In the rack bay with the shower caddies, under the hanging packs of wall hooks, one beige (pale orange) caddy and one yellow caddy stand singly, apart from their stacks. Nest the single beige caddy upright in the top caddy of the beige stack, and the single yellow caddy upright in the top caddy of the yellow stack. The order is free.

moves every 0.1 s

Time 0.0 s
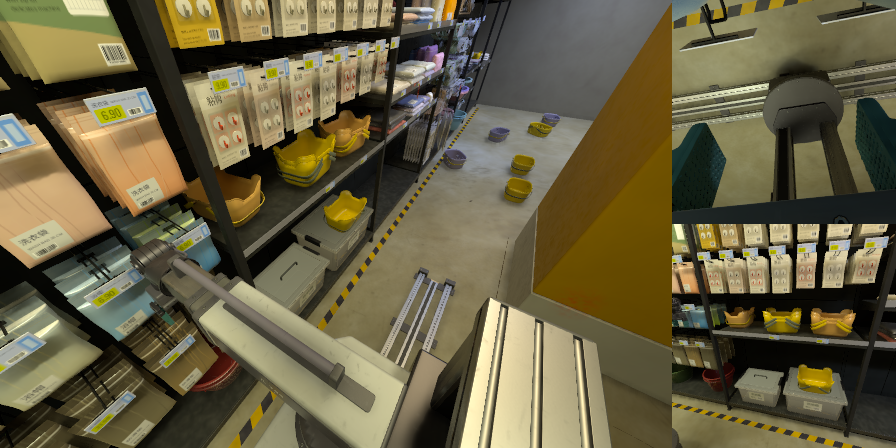C541 R402654339500600500554500584094e423605326 E443541

hold
R506500496
R516500489
R528500485500501500494
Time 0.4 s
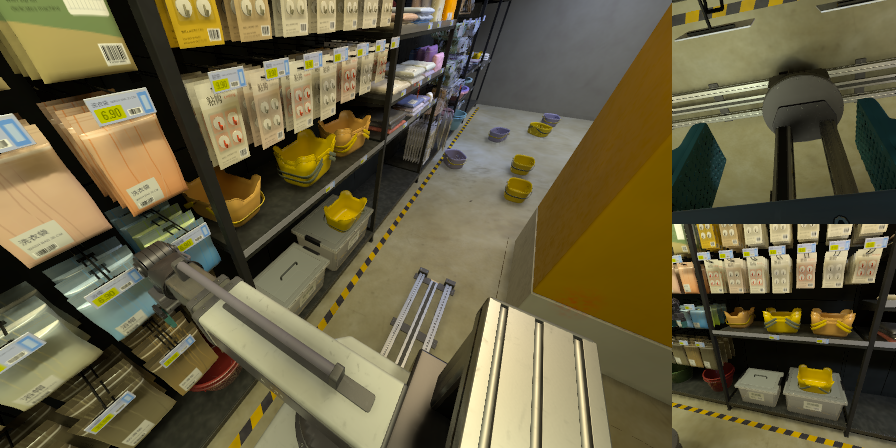C541 R406654337500600500554500584090e425605324 E443541

R540500486501502501500
R546500497501505502490
R543500520503509504500
R537499541504513505489
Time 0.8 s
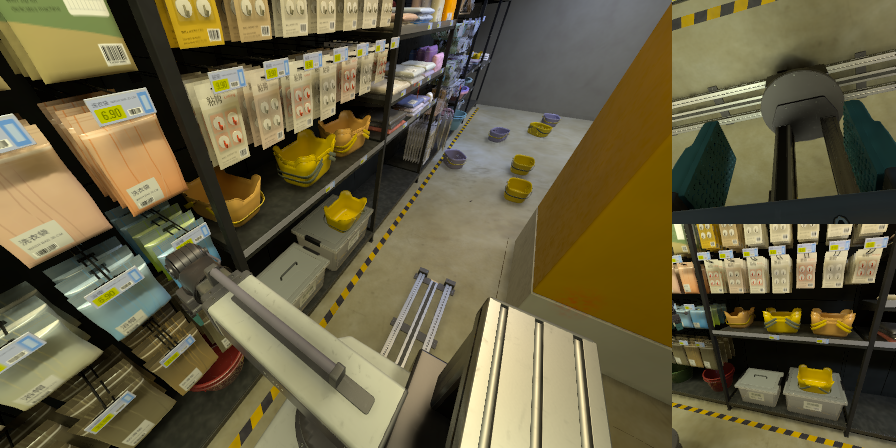C541 R420653337497600502559500580078e442605321 E443541

R533499552505514506500
R533499554505514505490
R533499554506513505500
R533499553506513504492
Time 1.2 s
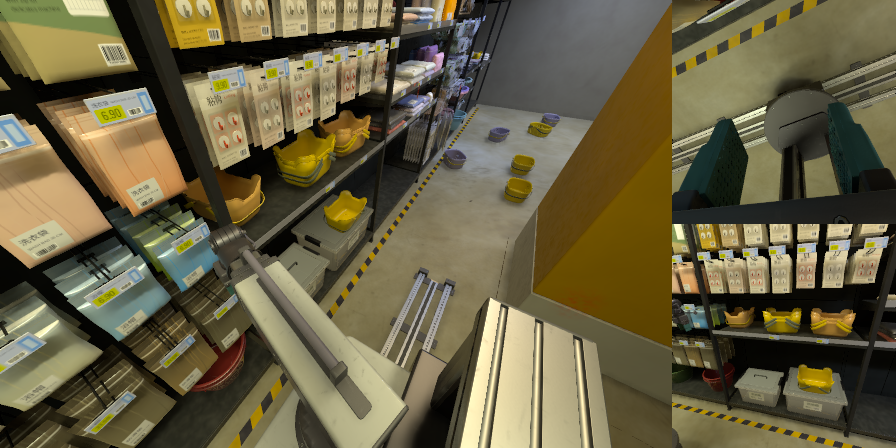C541 R435653359489599510575501567055e455605333 E443541

R535498554507514504500
R535497554507514504500
R535497553507513503500
R535497552506512503500
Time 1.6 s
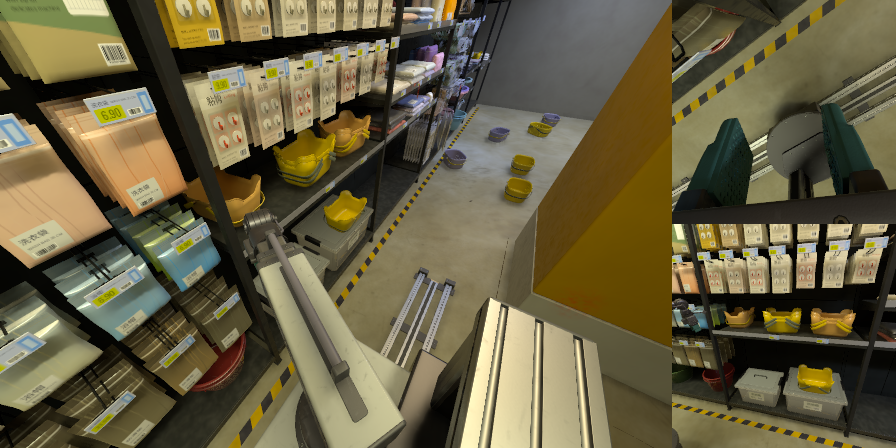C541 R449652380487597520585500552051e466605346 E443541

R536497552506512503500
R538496553507513503500
R538496553507513502500
R536496549506512502500
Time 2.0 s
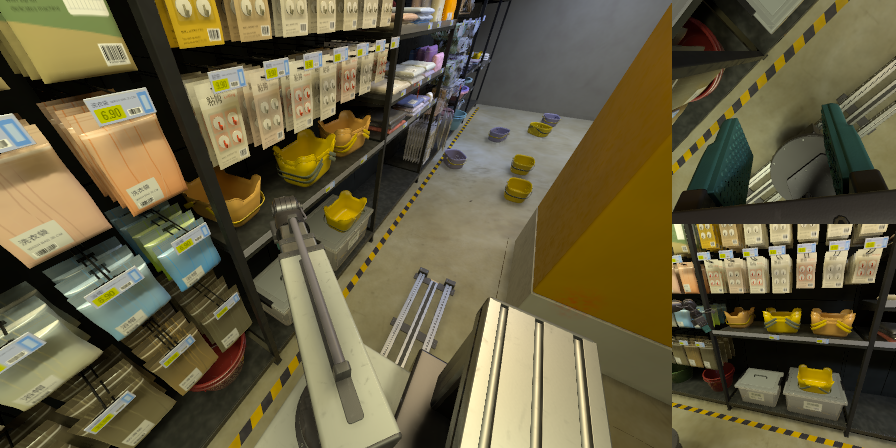C541 R464651400487594530593501537051e476605359 E443541

R531497541505510501500
R524497531504508501500
R513498517503504500500
hold
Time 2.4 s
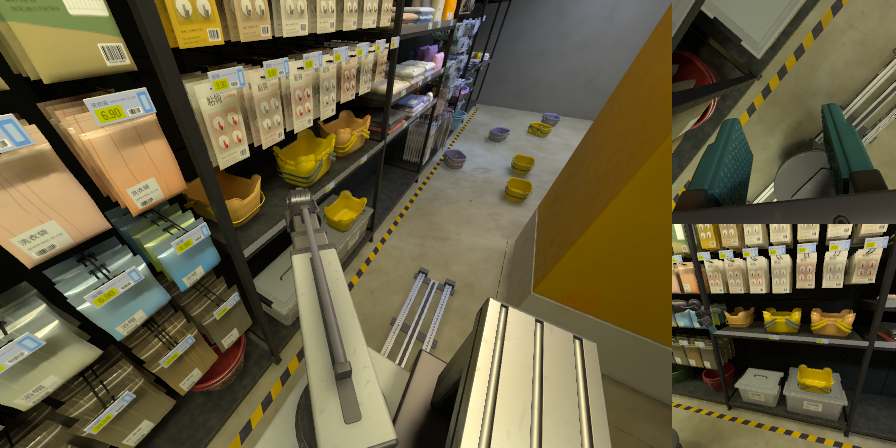C541 R472650410488593535596501529051e483605368 E443541

hold
hold
hold
B500497500
B500490500
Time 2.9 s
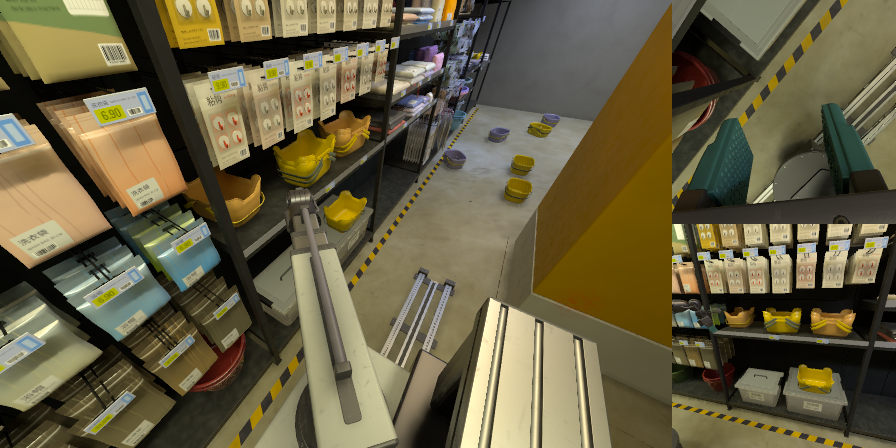C541 R472650410489593536596500529051e483605368 E443541

B500481500
B500472500
B500464500
B500457500
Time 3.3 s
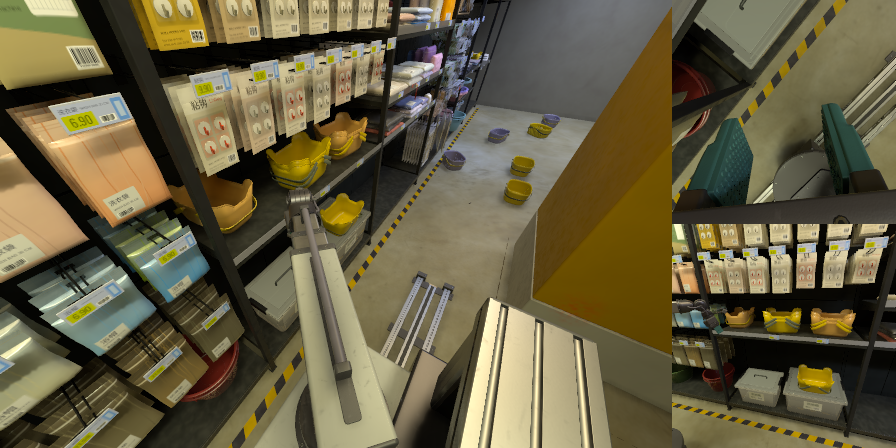C541 R472650410489593536596500529051e482605366 E443541

B499450500
B499444500
B500440500
B500436500
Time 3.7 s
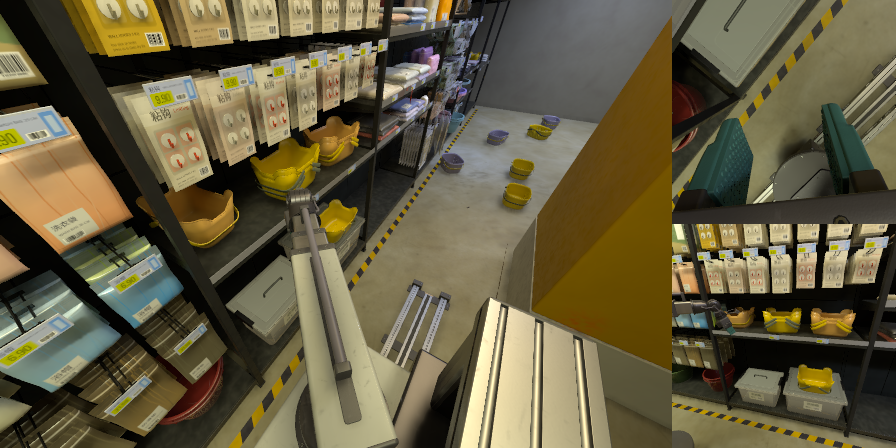C541 R472650410489593536596500530051e481605365 E443541

B500431500
B500429499
B499428499
B499429500
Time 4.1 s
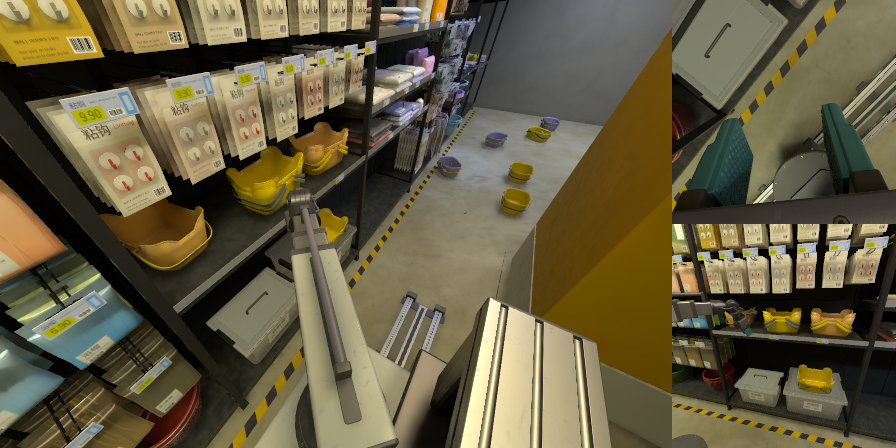C541 R472650410489593536596500529051e481605365 E443541

B500429500
B500431500
B500434500
B500437500
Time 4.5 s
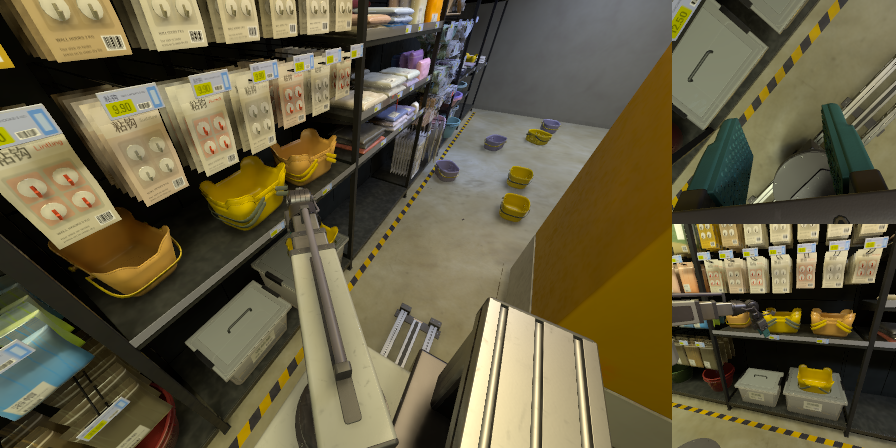C541 R472650410489593536596500530051e481605365 E443541

B499441500
B499447500
B500454500
R499500500 B500462500
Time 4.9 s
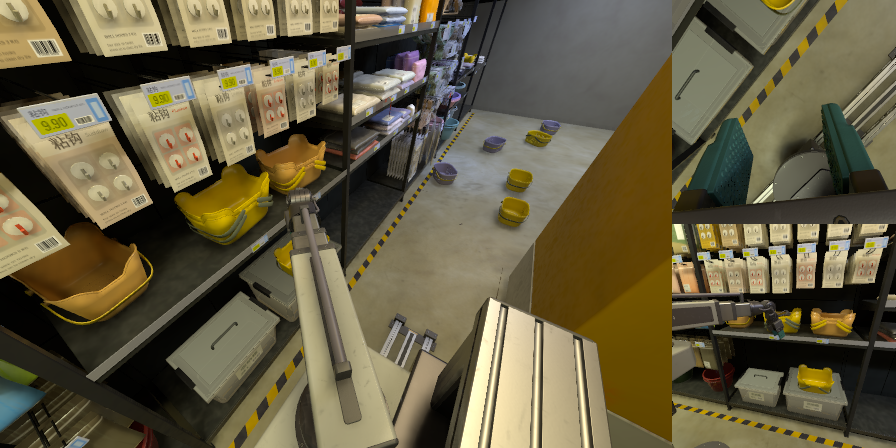C541 R472650410489593536596500530051e482605366 E443541

B500470500
B500478500
B500486500
hold
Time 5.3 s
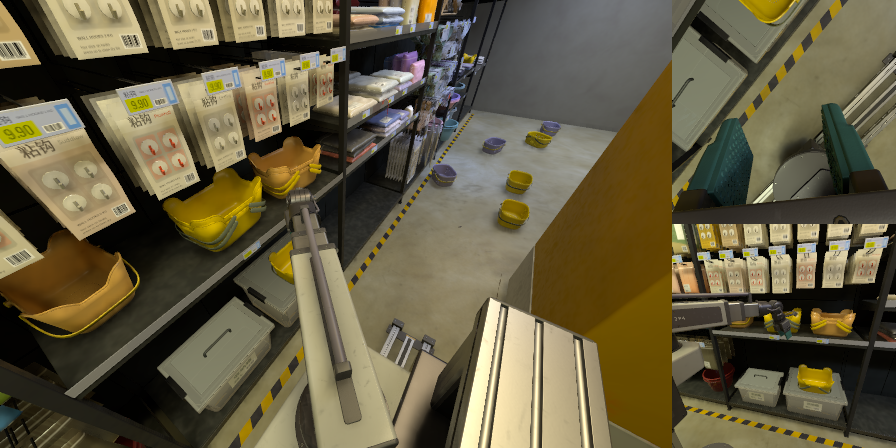C541 R472650410489593536596500530051e483605368 E443541

hold
hold
hold
hold
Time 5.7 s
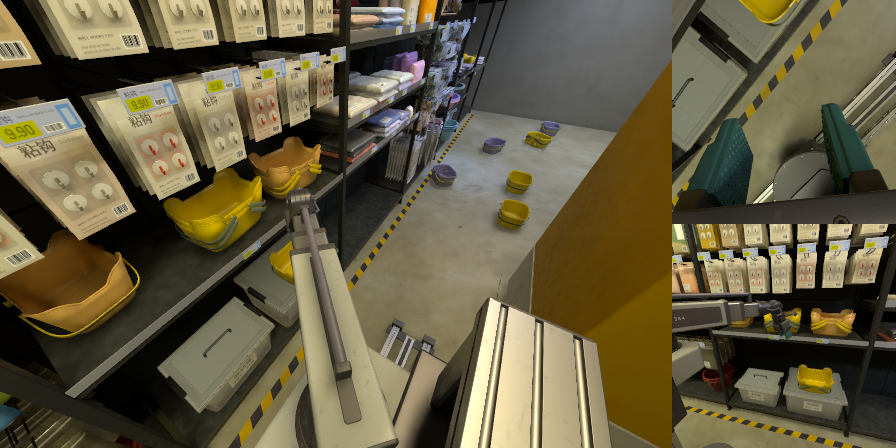C541 R472650410489593536596500529051e483605368 E443541

hold
hold
R500498500
R500491500e500491500
R500482500e500483500
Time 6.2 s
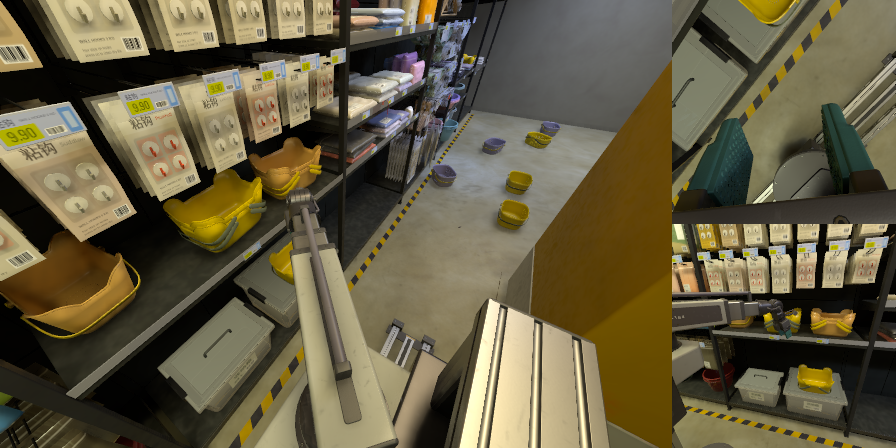C541 R472650410489593536596500529051e483605368 E443541

R500476500e500477500
R500477500e500477500
R500484500e500483500
R500492500
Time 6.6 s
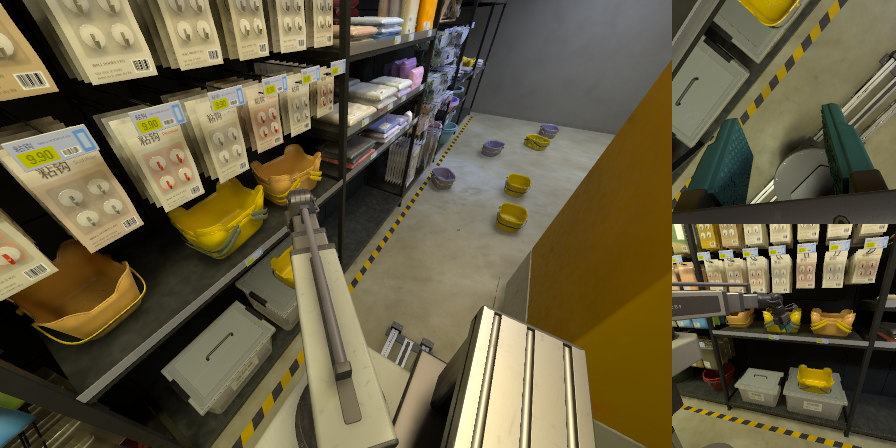C541 R472650410489593536596500529051e483605368 E443541

hold
hold
R488495518507501502500
R477489536515502504500
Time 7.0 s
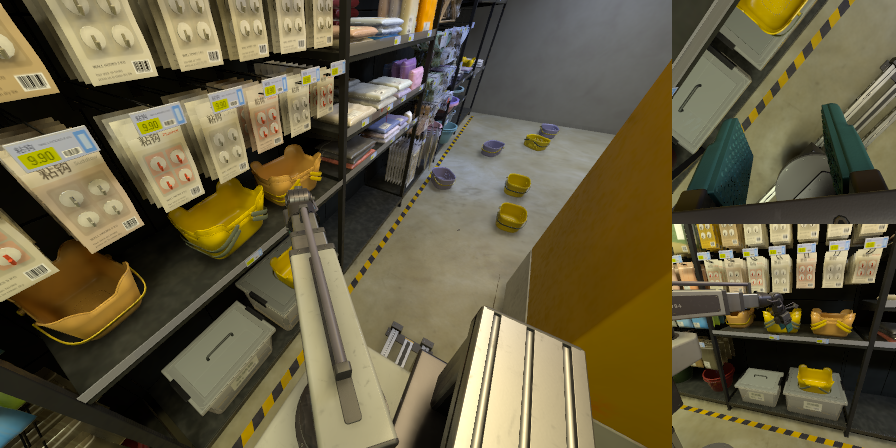C541 R469649414488590541596500529051e482605369 E443541

R473485546518504505500
R478483545518506505500
R483481543518508505500
R486480542518510504500
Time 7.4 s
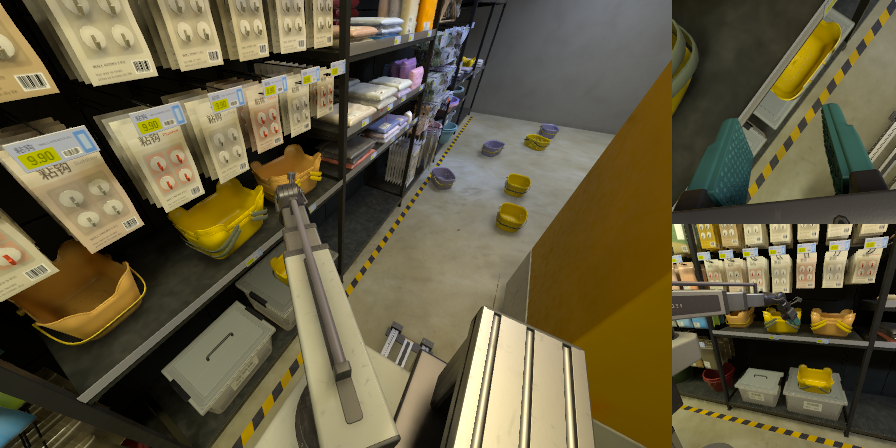C541 R461642432487577562598500520051e475605376 E443541

R485479543519508503500
R480477543519505503500
R470476540518498503500
R462477534516491503500
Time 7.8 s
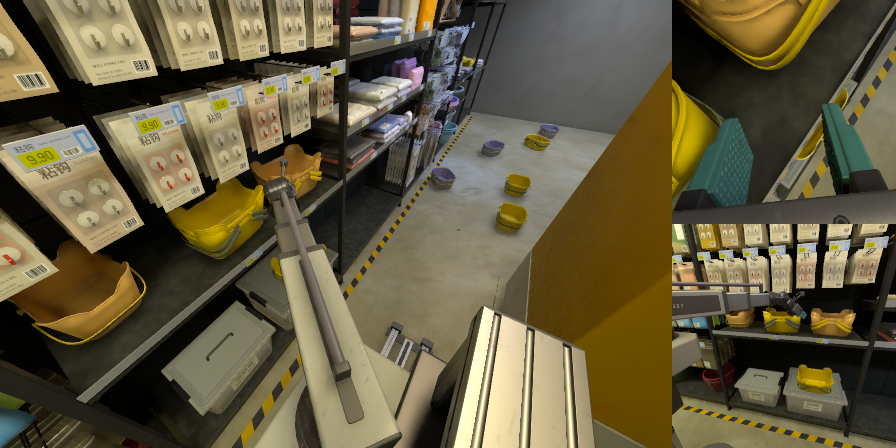C541 R452634448487560579599500517051e467605384 E443541

R457480527514486503500
R457483520511484503500
R461486513509484503500
R468489508507486503500
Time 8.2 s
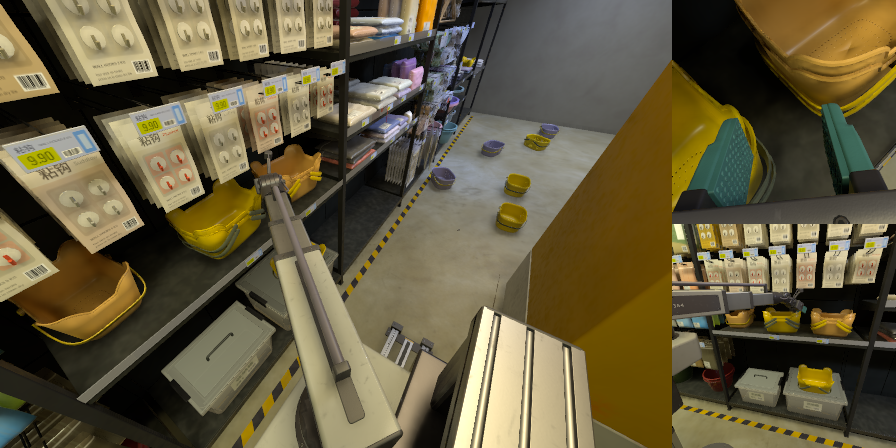C541 R437629455470549582594500534051e461605391 E443541

R475492505505489502500
R482494503504493501500
R491497501502496501500
R497499500
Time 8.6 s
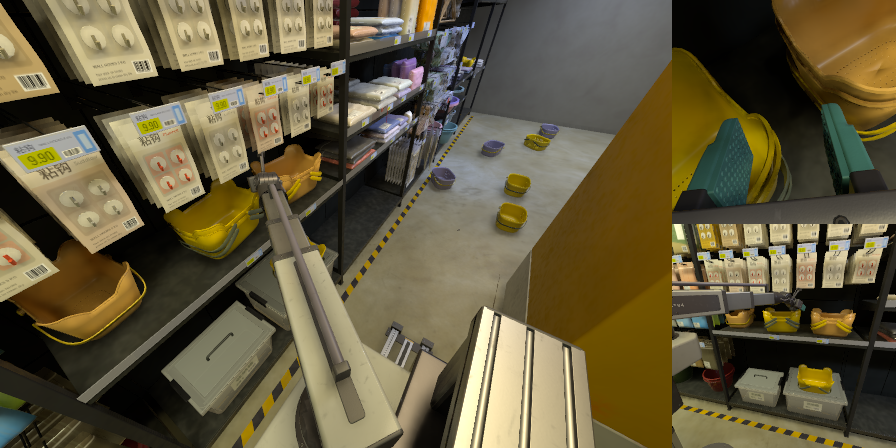C541 R430626456460544580590500544051e458605393 E443541

hold
hold
R493500503500497500500
R487500505500495500500
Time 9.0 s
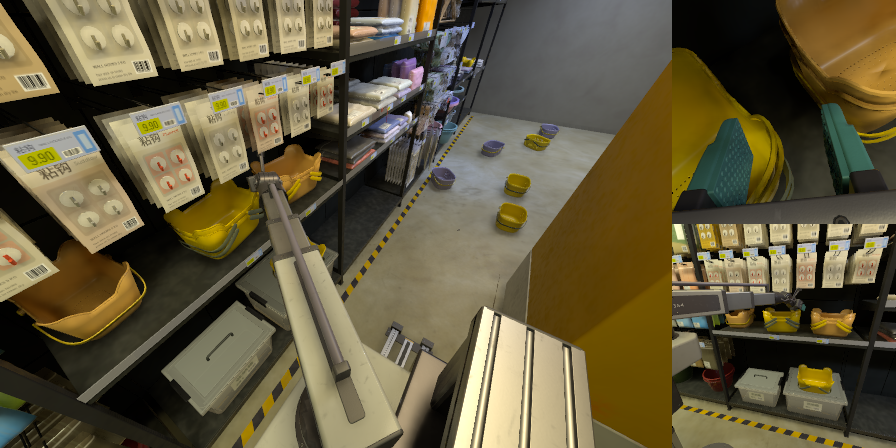C541 R428626457458544579588500547051e458605394 E443541

R486500506500495500500
R490500505501496500500
R494499503
hold
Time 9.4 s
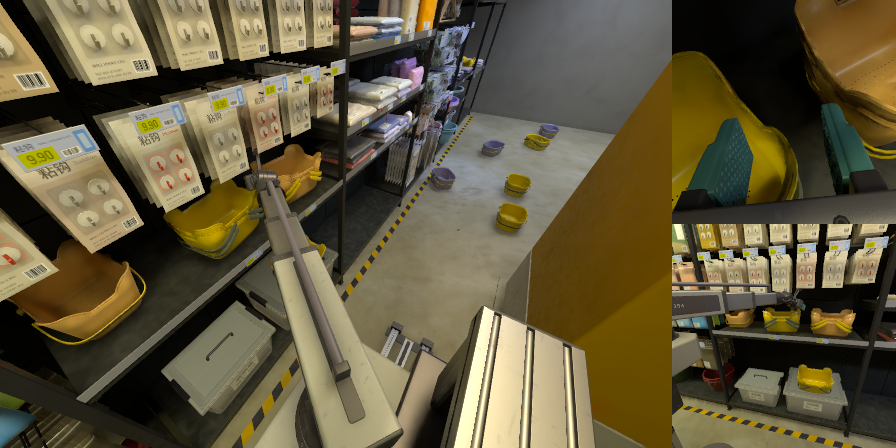C541 R424626458454543578586499551051e456605397 E443541

hold
hold
R500502500498501499500
R500505501497503499500
R499507501495505498500
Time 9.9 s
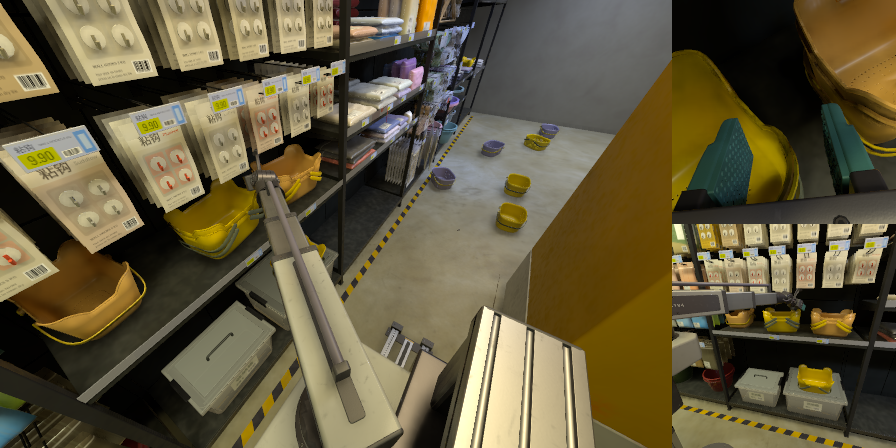C541 R424627458456545578587500549051e455605397 E443541

R499509501494506497500
R499510500494506497500
R499511500494505497500
R499511500493505497500
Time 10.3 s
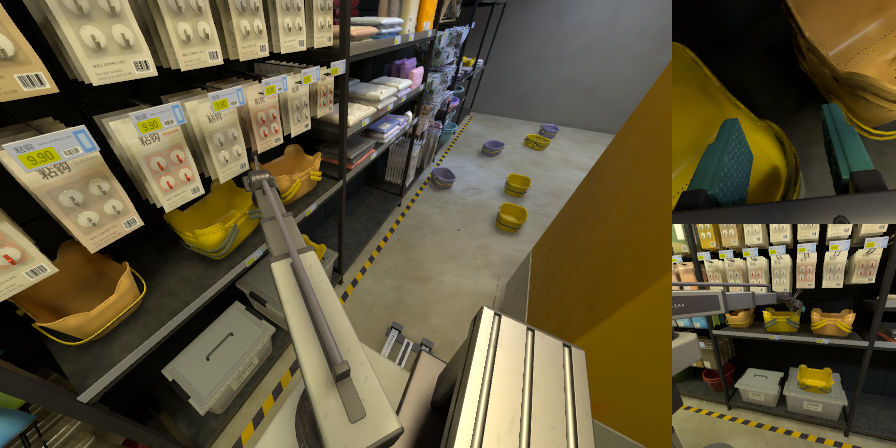C541 R424630459464553577591500543051e451605398 E443541

R499510500493505497500
R499509499494504497500
R500507499495503497500
R500506499496503498500
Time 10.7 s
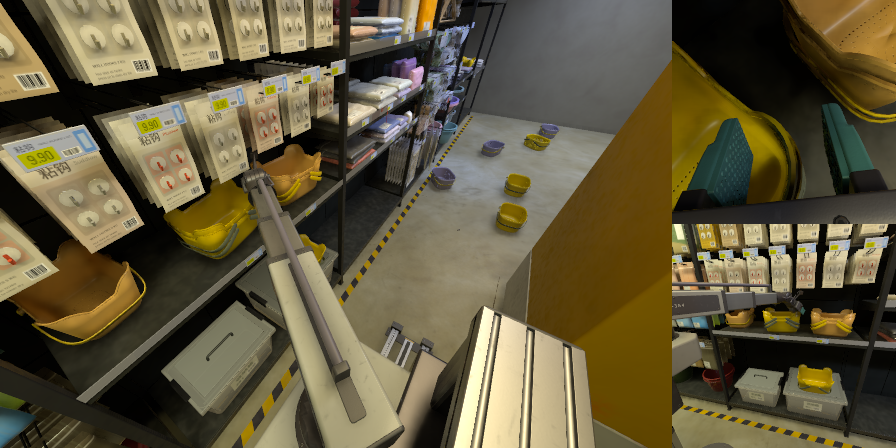C541 R424634458470560574593500537051e448605399 E443541

R500504499497502499500
hold
R500501500499500500500
hold
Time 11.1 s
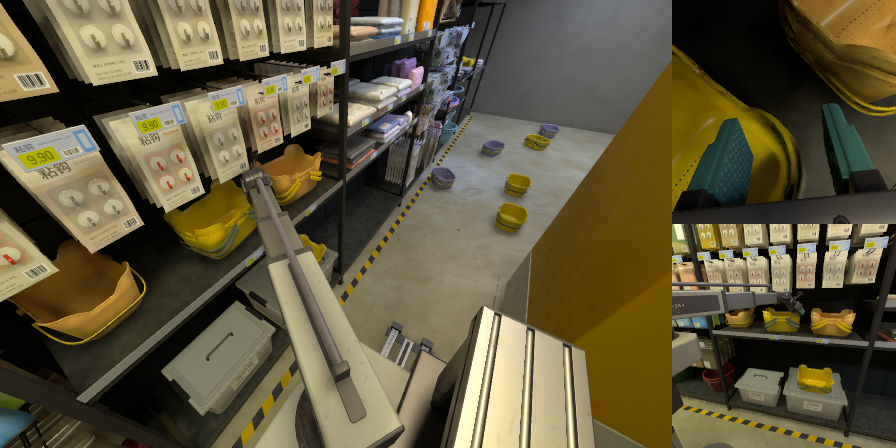C541 R424635458472562573593500536051e448605400 E443541

R500500500499500500460
R500500500500500500460
R500500500500500500460
hold
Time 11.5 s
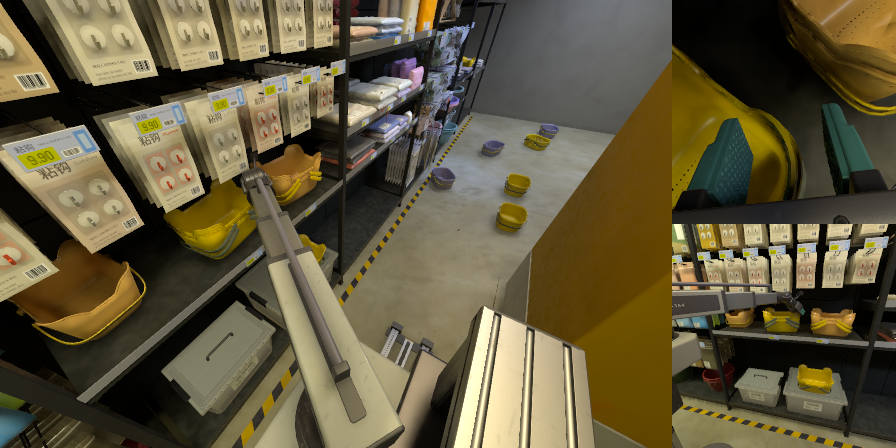C541 R424635458472562573593500536049e448605400 E443541

R500500500500500500460
R500499500500500500460
hold
hold
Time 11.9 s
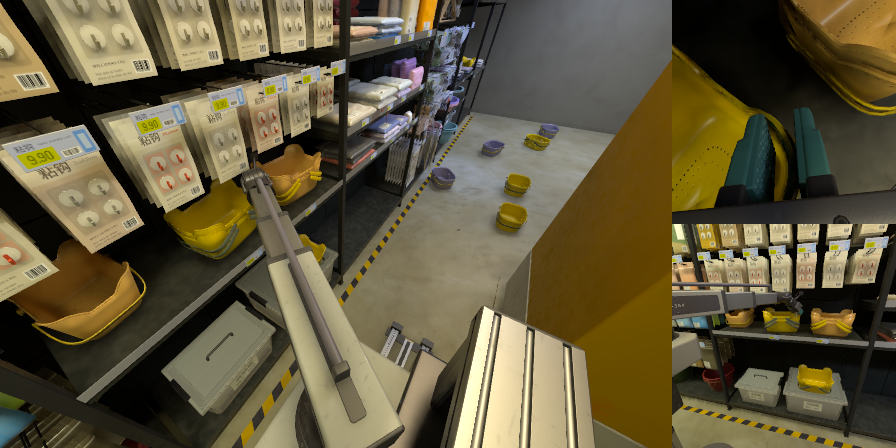C541 R424635458472562573593500536013e448605400 E443541

hold
hold
hold
hold
R504500496500502499500
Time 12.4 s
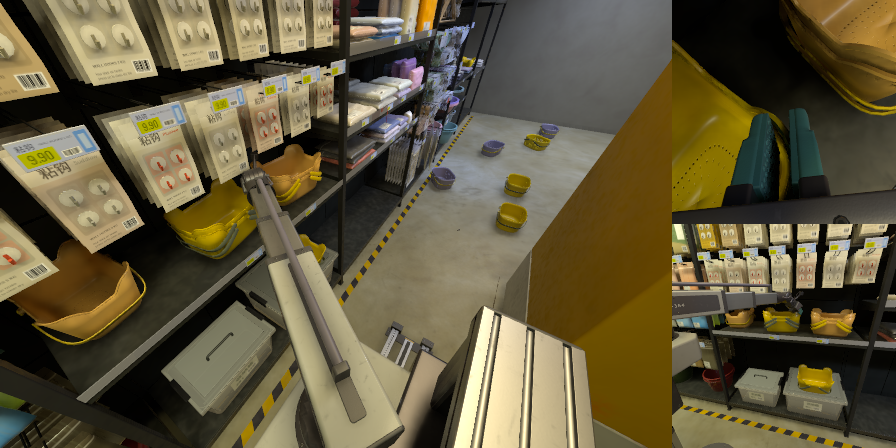C541 R424635458472562573593501536012e448605400 E443541

R509500491500503499500
R515500486500505499500
R518500483500505499500
R520500480500505499500
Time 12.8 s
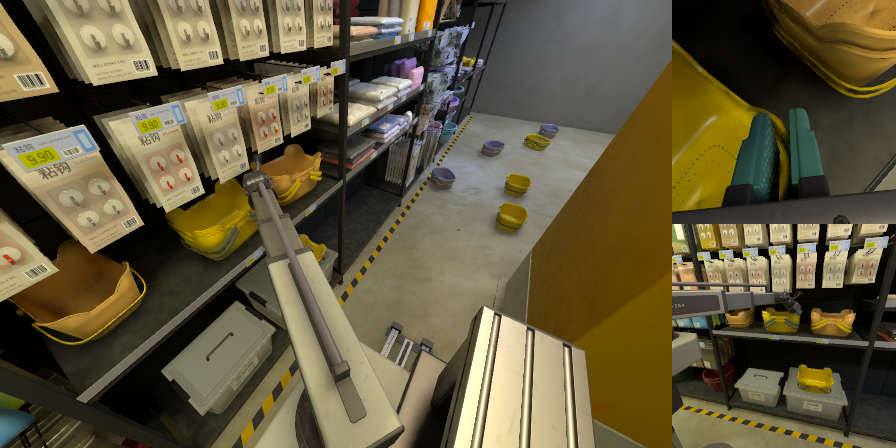C541 R428635454476562575595501530011e450605394 E443541

R520500480500505499500
R520500480499505499500
R520500481499504499500
R521501481500503499500
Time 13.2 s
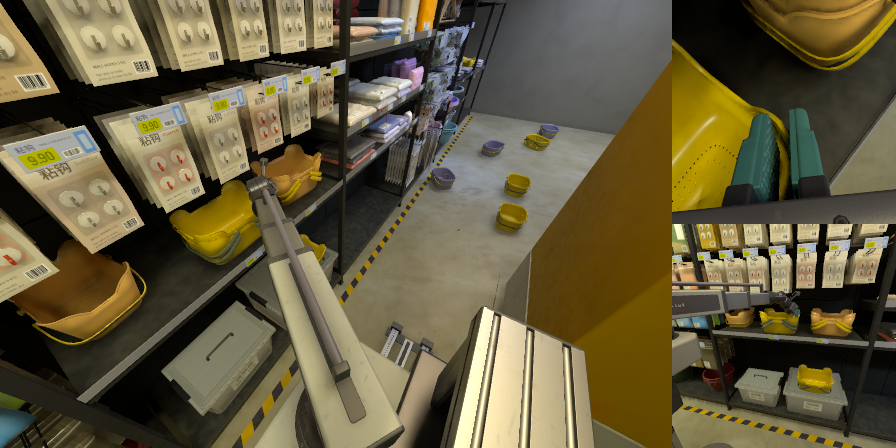C541 R436635446482562576597501523011e455605386 E443541

R520501482500503499500
R516501485
R511500490
R506500495
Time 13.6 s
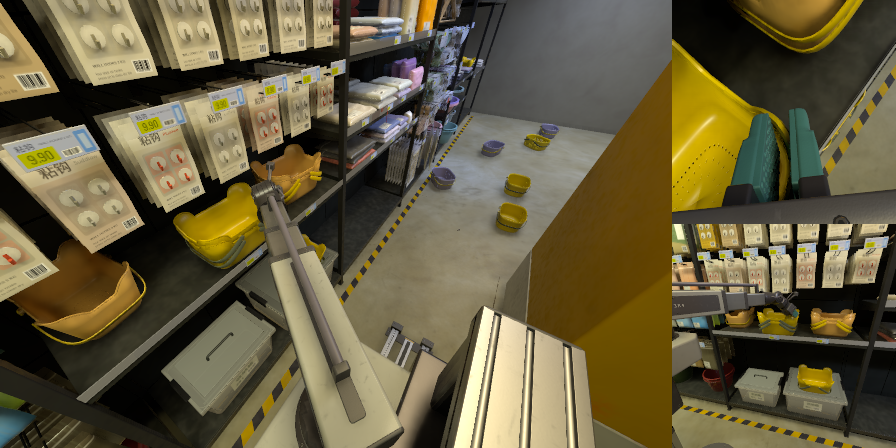C541 R443635440484562577598501520011e460605379 E443541

R503500498500500499500
hold
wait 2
R500500501500499499530
hold
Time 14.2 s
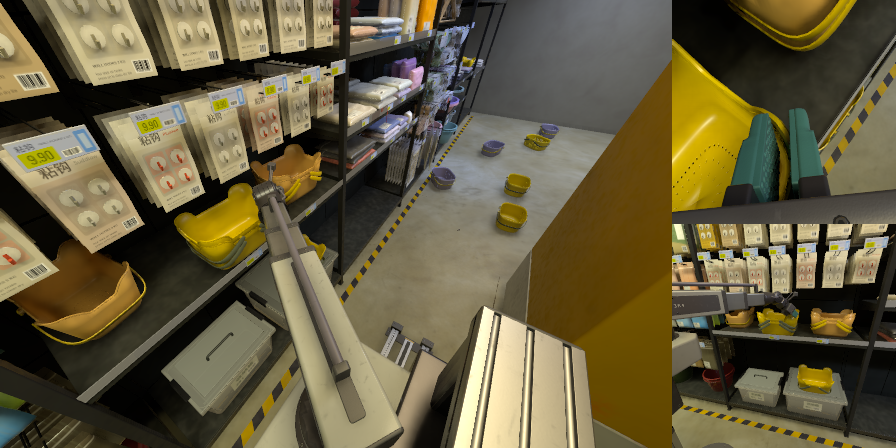C541 R444635439485562577598501519011e461605379 E443541

hold
R500500500
hold
R500500500500500499500
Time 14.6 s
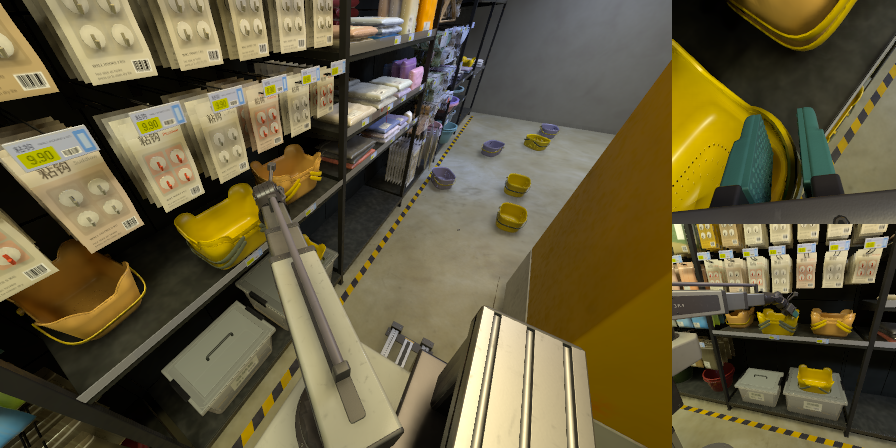C541 R444635439484562577598500520026e461605379 E443541

hold
hold
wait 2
R500498500501499500500
R500494500504498501500
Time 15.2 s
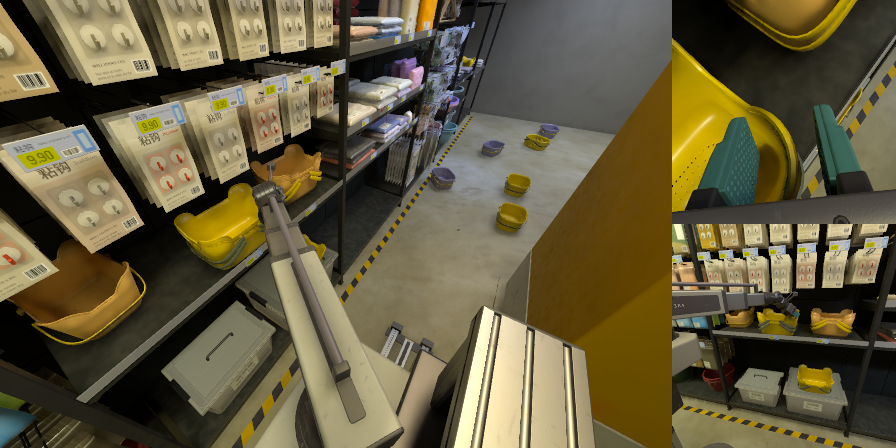C541 R444635439485562577598500520041e461605379 E443541

R501489499507496502500
R502485498510495503500
R504481497512494503500
R505476495515492504500
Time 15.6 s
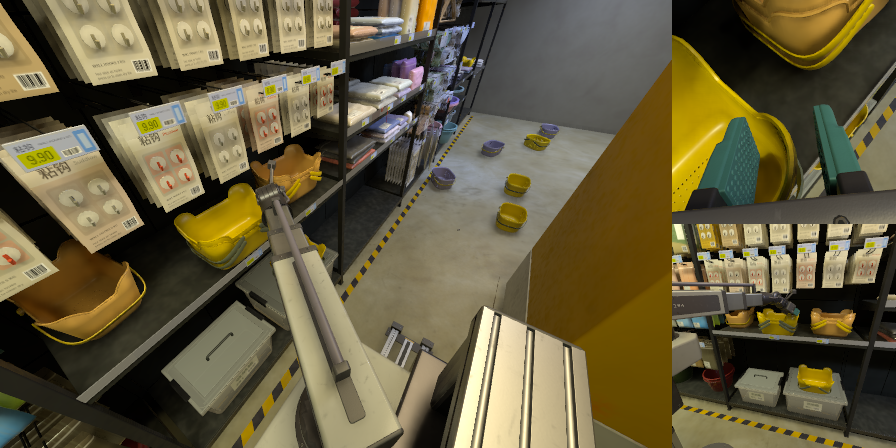C541 R444630439478551583597500526041e465605375 E443541

R514477502514493505500
R526483518510496506500
R537490534505498506500
R540495543502500505500
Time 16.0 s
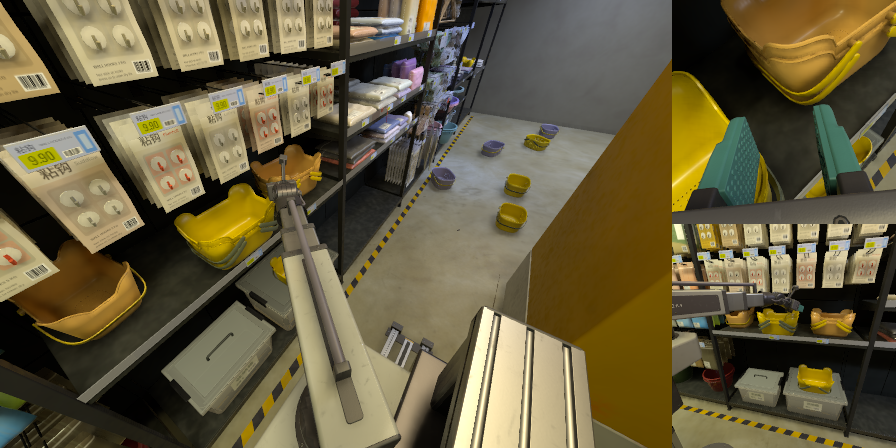C541 R453623444469538587594503533041e475605378 E443541

R541498544500501505500
R541499544499502505500
R541499545499501505500
R541499545500501504500
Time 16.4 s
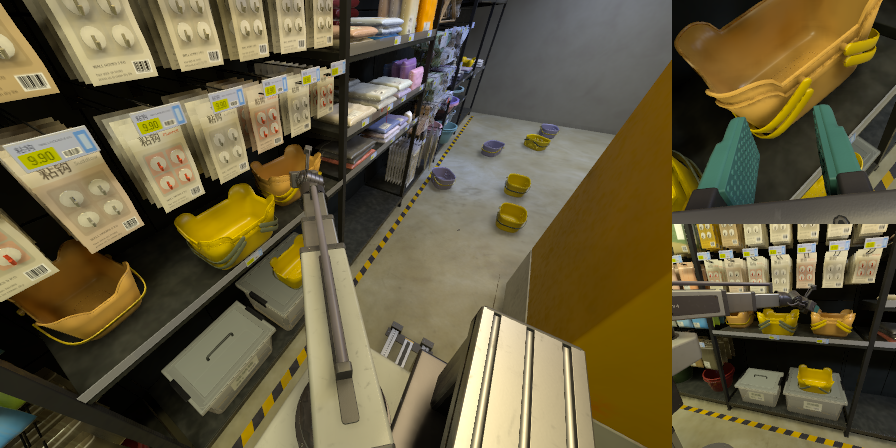C541 R469623462467536587594510531041e489605394 E443541

R537499541500501504500
R531499534500502503500
R521499523500501502500
R511499511
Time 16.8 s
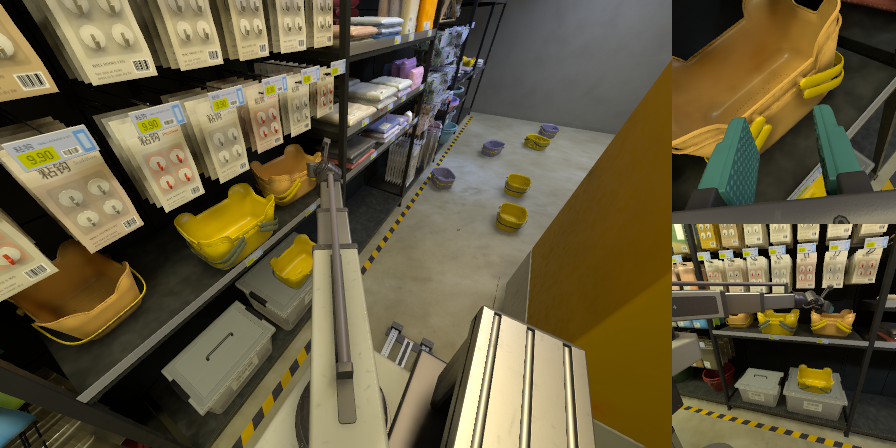C541 R482622476467535588594514530041e499605408 E443541

hold
hold
hold
hold
R500502500
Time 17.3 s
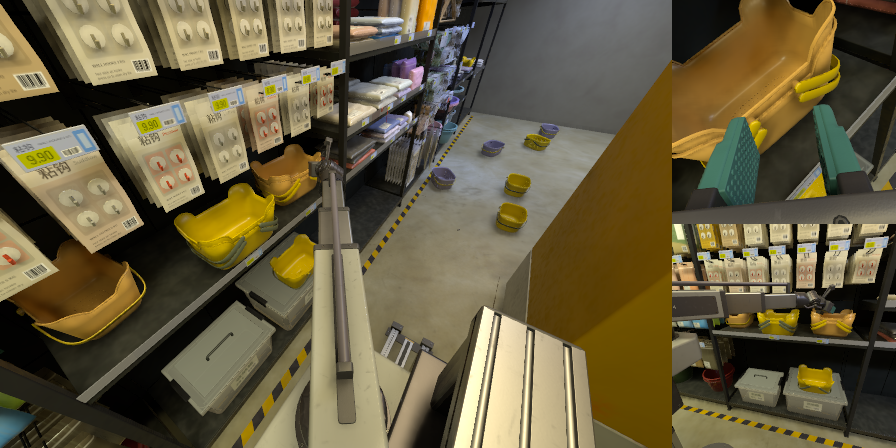C541 R483622476467535588594514530041e500605409 E443541

R500506500e500506500
R500512500e500511500
R500517500e500516500
R500521500e500521500
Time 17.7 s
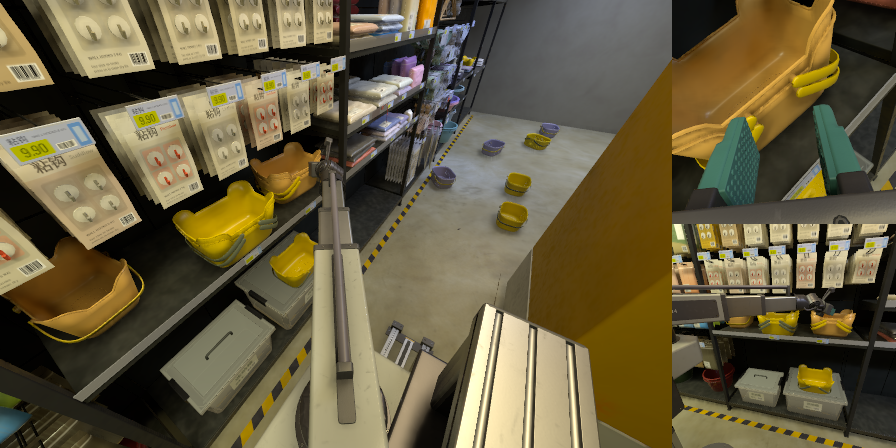C541 R483622476467535588594514530041e500605409 E443541

R500525500e499523501
R500529500e499524501
R500532500e499525502
R500531500500500501500e499524501
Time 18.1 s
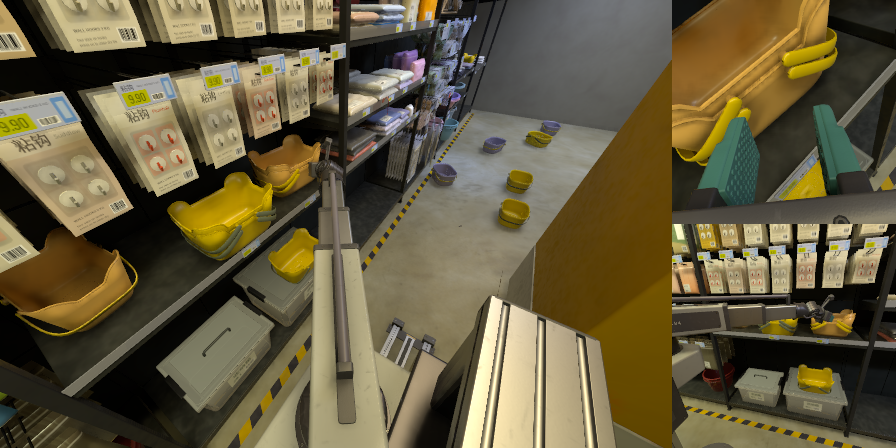C541 R483622476467536587594514530041e500606409 E443541

R500528500e500524501
R500528500e500524500
R500528500e499524500
R500527500e499524500
